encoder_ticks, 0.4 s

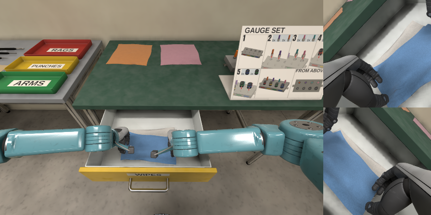R joints 68 24 -96 113 28 -85 92, 416 -44 757, -14 0 -99, 99 3 -14, 28, tips 15 25 124, 21 68 125, 4 68 125. L joints 69 45 -95 120 28 -73 84, 428 157 757, -15 0 -99, -99 4 15, 27, tips 15 -26 124, 21 -68 125, 4 -68 125. Torso joints 260. Base. Head 0 49. Camera 165 0 1311, 66 0 -75, 0 -100 0
2825,2325,961,3329,2362,1081,3098,28,15,25,124,21,68,125,4,68,125,2830,2563,969,3410,2368,1212,3003,27,15,-26,124,21,-68,125,4,-68,125,260,0,0,2048,2049,2603

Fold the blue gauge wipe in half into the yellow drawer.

2856,2330,985,3357,2377,1051,3089,28,15,26,124,21,68,125,4,68,125,2858,2577,986,3456,2375,1178,3004,28,15,-26,124,21,-68,125,4,-67,125,260,0,0,2048,2048,2603
